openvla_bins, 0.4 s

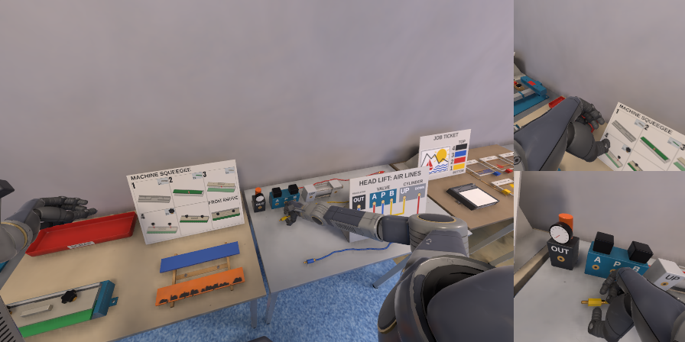R 133 219 859, -38 71 60, -6 -66 75, 15, tips 17 26 107, 17 68 108, 6 43 74, -10 40 66, -21 39 60. L -432 93 462, 34 8 94, 88 32 -35, 26, tips 15 -26 125, 21 -67 125, 4 -67 125, -12 -68 122, -28 -70 109. Base. Camera 749, 0 -75 -67

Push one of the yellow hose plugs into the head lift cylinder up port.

124 134 135 129 127 126 40 128 128 128 128 128 128 128 128 128 128 128 128 128 128 128 128 128 128 128 128 128 69 128 128 128 128 128 128 128 128 128 128 128 128 128 128 128 128 128 128
